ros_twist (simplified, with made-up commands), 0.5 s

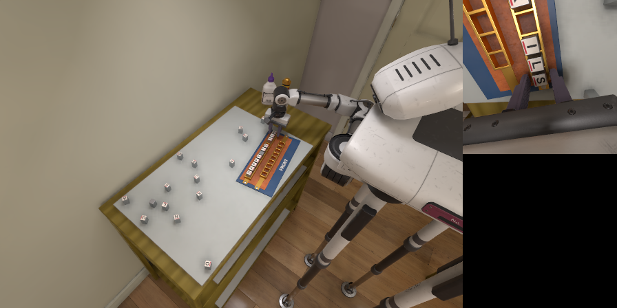R 598 -178 50, 0 0 -100, 98 19 0, 33. Base. Camera 191 680 967, 40 -51 -76, -78 -63 1

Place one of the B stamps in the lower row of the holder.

twist: {linear: {x: 0.025, y: 0.013, z: 0.058}, angular: {x: 0.00, y: 0.00, z: -0.22}}
gripper: {position: 0.033}
cmd_vel: {linear: {x: 0.000, y: 0.000}, angular: {z: 0.000}}
